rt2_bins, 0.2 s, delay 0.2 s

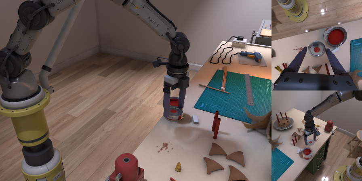R 465 248 90, 0 1 -100, 31 95 1, 69. Camera 684 -398 542, -44 75 -49, 87 50 -1

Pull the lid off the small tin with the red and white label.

0 128 127 108 128 128 128 64
